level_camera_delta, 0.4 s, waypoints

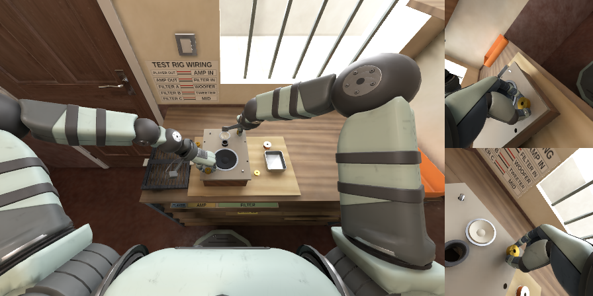R 79 511 448, 0 100 0, -2 0 100, 10, tips 13 23 104, 13 56 105, 5 37 56, -8 34 51. L -54 513 252, -1 100 -1, -100 -1 -8, 10, tips 10 -24 104, 14 -55 105, 5 -37 55, -8 -34 50. Base. Head 0 55. Camera 636, 0 82 57, 100 0 0

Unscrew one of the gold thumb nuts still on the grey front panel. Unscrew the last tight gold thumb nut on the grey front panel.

R501499500501412500490t500513496i502487496m500501496r500501498 L499500501501413501490t505486496i501515495m500499497r500499497 B500500500
